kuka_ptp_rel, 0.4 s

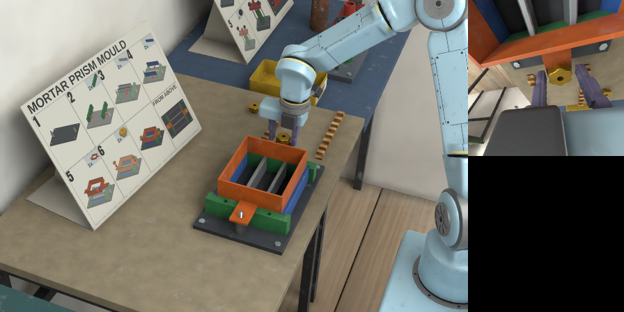R joints 59 33 53 114 -50 58 -92, 476 -151 878, 0 0 -100, 100 -1 0, 42. Torso joints 414. Camera 102 1130 1893, 29 -72 -63, -92 -39 2

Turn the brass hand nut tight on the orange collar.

PTP_REL {A1 5.50, A2 6.43, A3 9.26, A4 -2.22, A5 -10.23, A6 6.97, A7 -38.81}
